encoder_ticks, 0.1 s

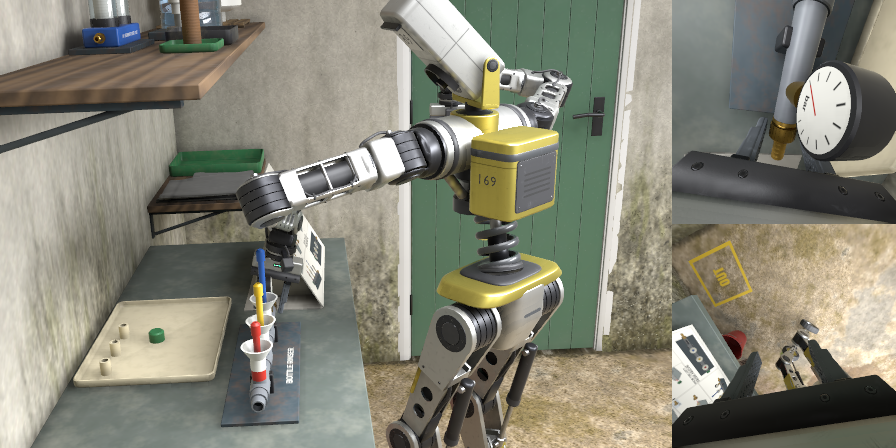R joints 110 69 -89 127 -72 101 106, 327 -261 1088, 0 0 -100, -72 -69 0, 66. L joints 59 80 -92 124 52 -72 14, 321 372 828, 12 22 -97, 62 74 25, 46. Torso joints 437. Base. Camera -946 1242 1529, 72 -62 -32, -66 -75 -3
3297,2835,1038,3488,1227,3201,3249,66,2719,2958,998,3456,2635,1229,2213,46,437,0,0,2048

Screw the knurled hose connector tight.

3297,2835,1038,3488,1227,3201,3249,66,2651,2889,945,3526,2305,1074,2430,46,437,0,0,2048
